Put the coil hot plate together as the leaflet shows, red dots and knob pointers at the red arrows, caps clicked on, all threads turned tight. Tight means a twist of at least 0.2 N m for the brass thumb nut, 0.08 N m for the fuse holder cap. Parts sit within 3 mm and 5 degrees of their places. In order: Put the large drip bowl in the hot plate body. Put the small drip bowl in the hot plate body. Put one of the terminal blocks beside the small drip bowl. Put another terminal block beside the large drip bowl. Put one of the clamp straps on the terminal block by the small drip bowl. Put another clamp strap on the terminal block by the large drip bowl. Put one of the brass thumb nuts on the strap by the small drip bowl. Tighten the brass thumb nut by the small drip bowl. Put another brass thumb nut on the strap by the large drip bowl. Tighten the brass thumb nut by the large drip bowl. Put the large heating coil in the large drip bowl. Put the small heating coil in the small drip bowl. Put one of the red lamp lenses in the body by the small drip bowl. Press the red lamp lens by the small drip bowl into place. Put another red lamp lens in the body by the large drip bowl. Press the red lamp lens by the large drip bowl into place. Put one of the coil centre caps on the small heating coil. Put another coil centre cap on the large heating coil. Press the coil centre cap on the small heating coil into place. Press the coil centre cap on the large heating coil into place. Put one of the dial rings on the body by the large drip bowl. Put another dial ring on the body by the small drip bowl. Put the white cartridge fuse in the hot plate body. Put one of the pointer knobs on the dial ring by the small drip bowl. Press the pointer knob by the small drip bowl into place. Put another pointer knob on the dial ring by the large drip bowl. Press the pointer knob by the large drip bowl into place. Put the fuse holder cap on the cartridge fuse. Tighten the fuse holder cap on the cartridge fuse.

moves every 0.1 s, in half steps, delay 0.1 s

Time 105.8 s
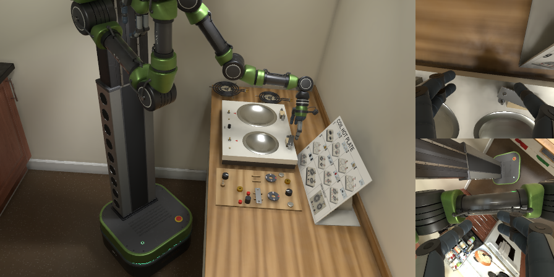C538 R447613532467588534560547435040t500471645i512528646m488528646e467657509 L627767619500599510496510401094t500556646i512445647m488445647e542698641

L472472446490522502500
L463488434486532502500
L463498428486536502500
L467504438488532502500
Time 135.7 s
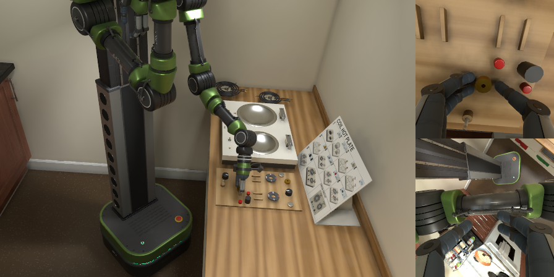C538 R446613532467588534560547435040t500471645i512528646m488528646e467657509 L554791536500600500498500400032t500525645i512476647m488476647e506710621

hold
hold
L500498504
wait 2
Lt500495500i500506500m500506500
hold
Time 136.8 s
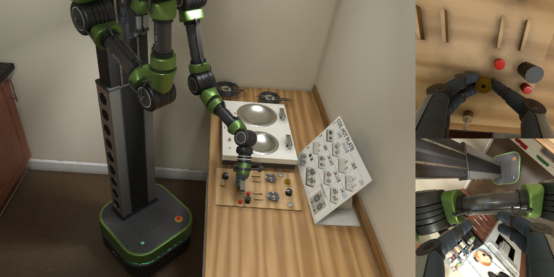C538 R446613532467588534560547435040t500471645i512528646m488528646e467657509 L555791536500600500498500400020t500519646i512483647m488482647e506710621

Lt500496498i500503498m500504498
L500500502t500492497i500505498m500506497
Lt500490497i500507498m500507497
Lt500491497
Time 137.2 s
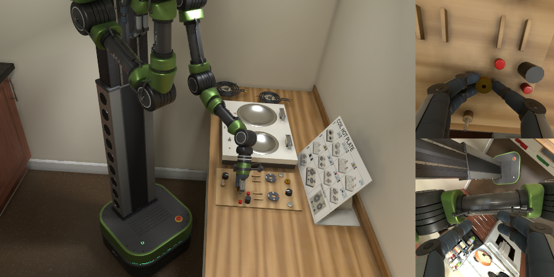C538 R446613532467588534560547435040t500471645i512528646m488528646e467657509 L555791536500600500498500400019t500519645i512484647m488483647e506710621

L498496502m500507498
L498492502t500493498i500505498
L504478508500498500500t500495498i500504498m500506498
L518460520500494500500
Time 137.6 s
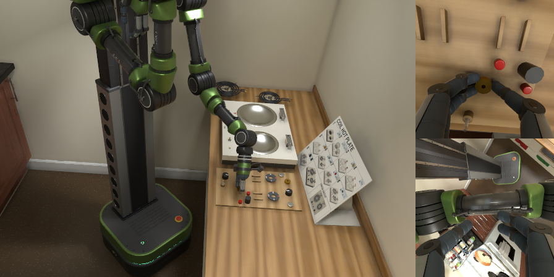C538 R446613532467588534560547435040t500471645i512528646m488528646e467657509 L555791536500600500498500400019t500518645i512484647m488482647e506710622

L542444544500484500500
L575438573500470500500i500504499
L601436597500458500500
L619438615500450500500t500493498i500505499
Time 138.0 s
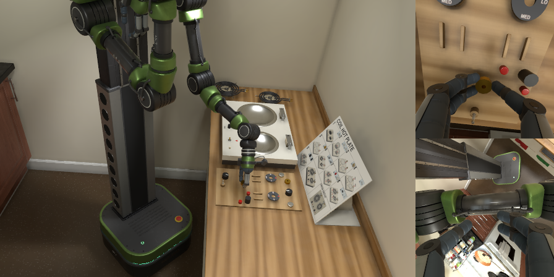C538 R446613531467588534560547435040t500471645i512528646m488528646e467657509 L560784541500600500505500400019t500519645i512484646m488483647e505711625

L625442621502446500500t500492498m500507498
L629442625502444500500i500506498
L629444625502444498500
L629444625502444498500
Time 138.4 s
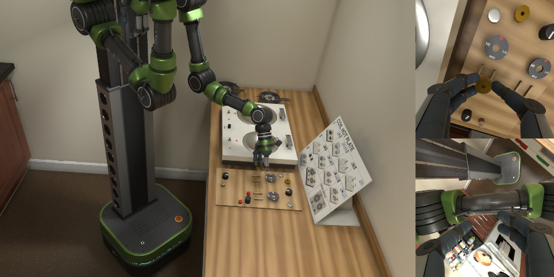C538 R446613532467588534560547435040t500471645i512528646m488528646e467657509 L582774562500600500536500407019t500518645i512484647m488482647e508712632

L629444625502446498500t500492497
L627444623502448498500
L619448615500452500500
L605458603500460500500
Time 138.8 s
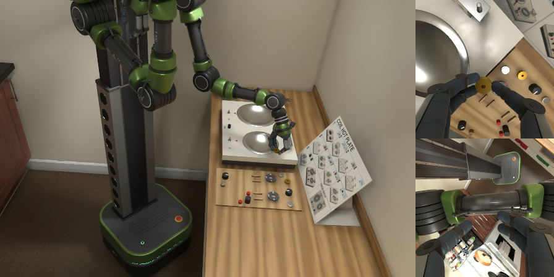C538 R446613532467588534560547435040t500471645i512528646m488528646e467657509 L600766579500600500559500419018t500518645i512484646m488482647e513711634

L583474581500468500500
L559494557502478498500t500494498i500505498
L534508536t500495499i500504499m500506498
hold
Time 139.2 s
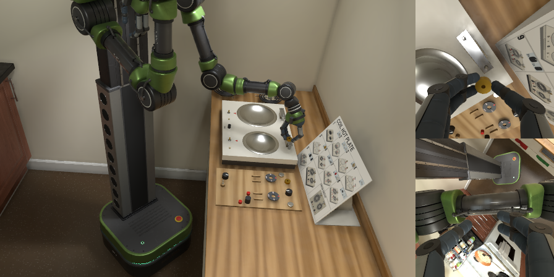C538 R447613532467588534560547435040t500471645i512528646m488528646e467657509 L616762594500600500575500433019t500518645i512483646m488482647e521708635

hold
hold
hold
hold
hold
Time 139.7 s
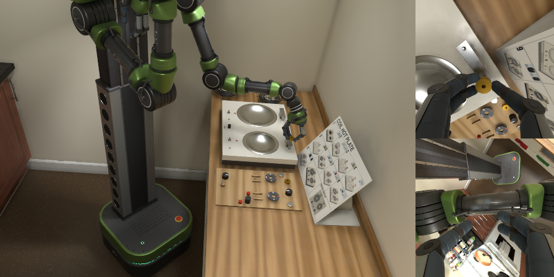C538 R446613532467588534560547435040t500471645i512528646m488528646e467657509 L617763595501600501575500434019t500519645i512483647m488482647e522708635

L496498500
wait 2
L498504498
L498510498498500500500
L500514498
L500514500
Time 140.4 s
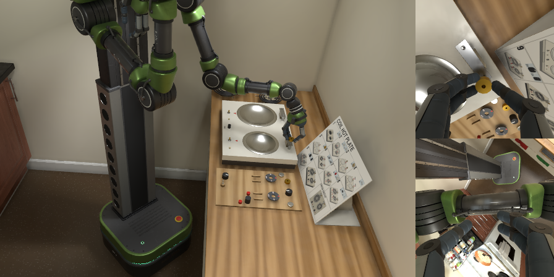C538 R446613532467588534560547435040t500471645i512528646m488528646e467657509 L617764595500600500575500434019t500519645i512483647m488482647e522708635

L498510500
L498510500
L496512500
L496514500
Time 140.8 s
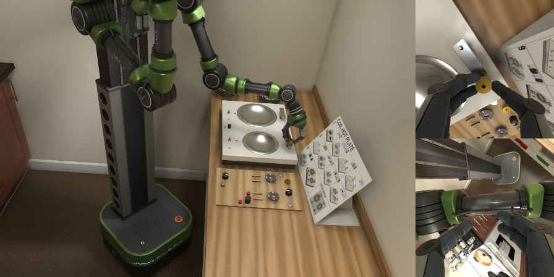C538 R446613532467588534560547435040t500471645i512528646m488528646e467657509 L618766595500600500575500434019t500519645i512483647m488482647e522708635

L498512500
L498508500500506500500
L496504500500544500500
L496500500500586500500t500493497i500505498
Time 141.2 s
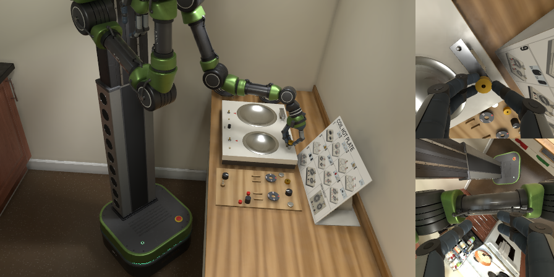C538 R446613532467588534560547435040t500471645i512528646m488528646e468657509 L618768595500600500572500430019t500519645i512483647m488483647e523708635

L496500500498624500500m500506498
L496500498498642500500t500491497i500506498
L496498498496650500500m500506498
L496498498496648500500
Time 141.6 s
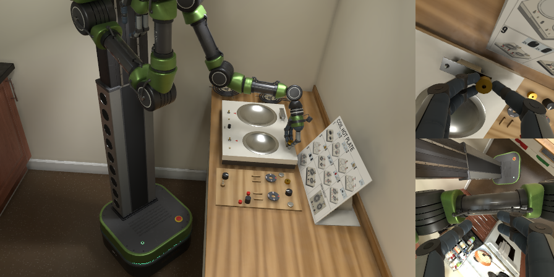C538 R446613532467588534560547435040t500471645i512528646m488528646e467657509 L617768595500600501510501400018t500519645i512484646m488483646e532703635

L496498500496612500500
L496498498496568500500
hold
hold
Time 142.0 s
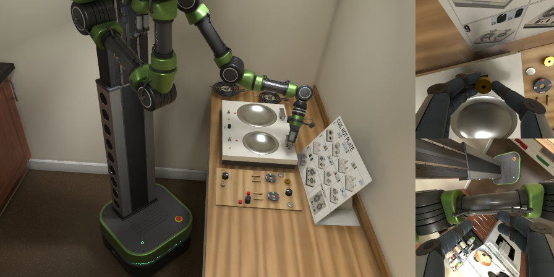C538 R447613532467588534560547435040t500471645i512528646m488528646e467657509 L617768595500600499462499408018t500518645i512484646m488483646e541698633

hold
hold
L494498510502484500500t500496499i500504499m500504499
L492498518504468500500t500499500i500501500m500501500
L482500526504456500500t500501500i500499500m500499500
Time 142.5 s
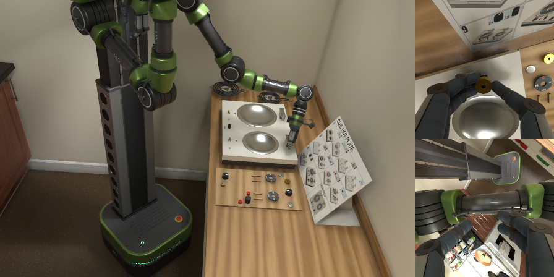C538 R446613532467588534560547435040t500471645i512528646m488528646e467657509 L617768595500600499462499408019t500519645i512483646m488483646e541698633

L472500530502450500500t500501499i500497500m500497500
L468500536500448500500t500501499i500495500m500495500
L468500540500448500500t500501499i500495500m500495500
L474498550500448500500t500499499
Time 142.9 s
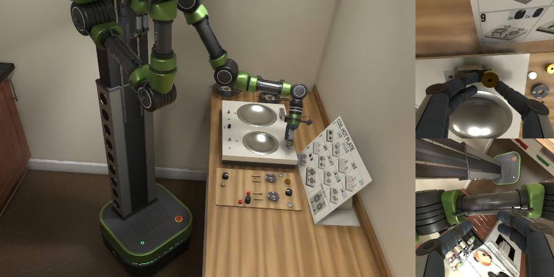C538 R446613532467588534560547435040t500471645i512528646m488528646e467657509 L613768599500600500489500401028t500525646i512480646m488480646e530705637

L482498554500448500500
L514498548500448500500i500499500
L544498532500448500500i500499500
L552498498500450498500t500500501i500499500m500499500
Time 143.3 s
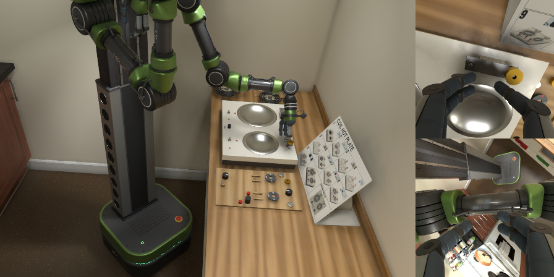C538 R446613532467588534560547435040t500471645i512528646m488528646e468657509 L611769606499600500514500401030t500524645i512478646m488477646e524707640

L540498466500450498500t500501501
L516498450500450498500
L498498446500450498500
L482500448498450500500i500510498
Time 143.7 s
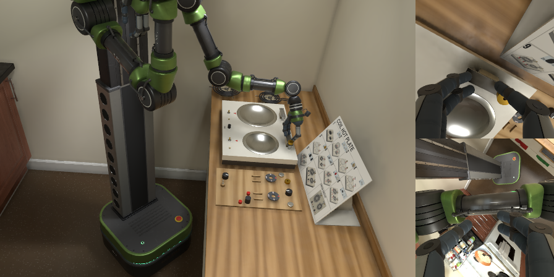C538 R447613532467588534560547435040t500471645i512528646m488528646e468657509 L619768604500600500544500410037t500525646i512465648m488477646e527706638

L472502450498450500500i500517498
L464502456498450500500i500515498
L454500468500452500500i500503499
L450498484500464500500t500498499i500499500
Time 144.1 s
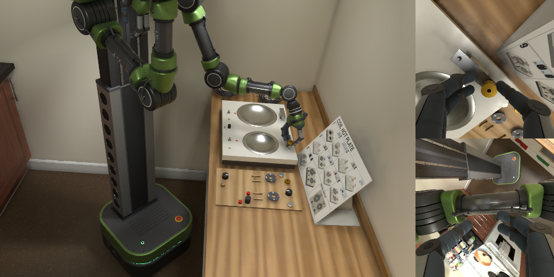C538 R447613532467588534560547435040t500471645i512528646m488528646e467657509 L616769596500600500567500426032t500526646i512479646m488476646e521709636

L448496500t500497499
L446498522
L450500542
L485500562
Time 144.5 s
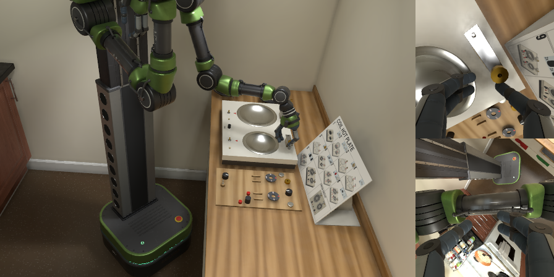C538 R446613532468588534560547435040t500471645i512528646m488528646e467657509 L608768596500600500575500434031t500525645i512477646m488476646e512711638

L523500568
L552498542t500501500
L562498503i500499500
L550498474
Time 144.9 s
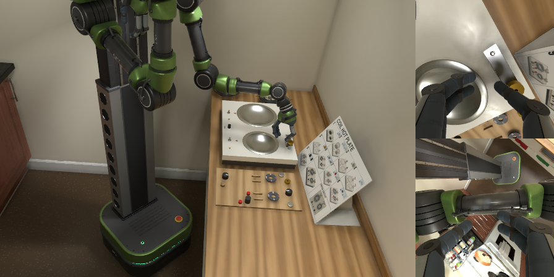C538 R446613532467588534560547435040t500471645i512528646m488528646e467657509 L611769605499600500576500434030t500524645i512477646m488476646e516711639

L534498458
L512498452t500505502
L494498452t500506502
L474498456
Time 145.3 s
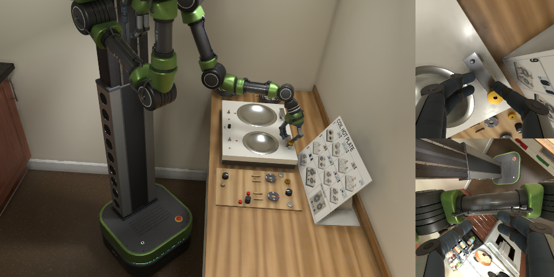C538 R447613532467588533560547435040t500471645i512528646m488528646e468657509 L617768600500600500576500435031t500524645i512476646m488476646e521708636

L462498466
L454498482
L450498498t500497499
L446498520
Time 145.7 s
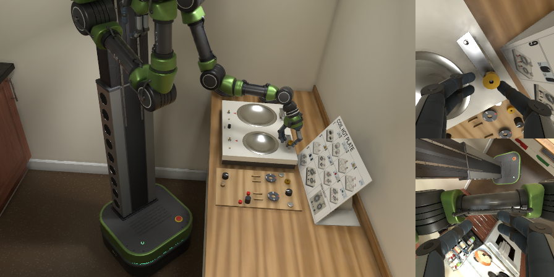C538 R446613531467588534560547435040t500471645i512528646m488528646e467657509 L612768594500600500576500434035t500528646i512476646m488476646e516710636

L450498542t500497499
L483500562t500498500
L523500570
L552500542
